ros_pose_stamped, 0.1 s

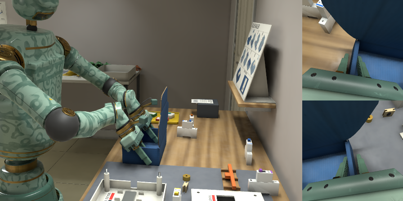R 542 -101 23, 61 -4 -79, -4 -100 1, 26. L 552 109 23, 61 0 -79, -4 -100 -4, 26. Base. Camera 680 -1213 533, -11 96 -25, 99 12 1
right_pose: {position: {x: 0.5423, y: -0.1007, z: 0.0227}, orientation: {x: 0.947, y: -0.018, z: 0.321, w: 0.013}}
right_gripper: {position: 0.0259}
left_pose: {position: {x: 0.5518, y: 0.1095, z: 0.0228}, orientation: {x: -0.947, y: 0.028, z: -0.321, w: 0.012}}
left_gripper: {position: 0.0257}
base: {forward: 0.0000, left: 0.0000, turn_left: 0.000}

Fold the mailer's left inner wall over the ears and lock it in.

right_pose: {position: {x: 0.5424, y: -0.1018, z: 0.0284}, orientation: {x: 0.941, y: -0.019, z: 0.337, w: 0.012}}
left_pose: {position: {x: 0.5542, y: 0.1071, z: 0.0297}, orientation: {x: -0.942, y: 0.021, z: -0.334, w: 0.001}}
left_gripper: {position: 0.0303}
base: {forward: 0.0000, left: -0.0001, turn_left: 0.000}
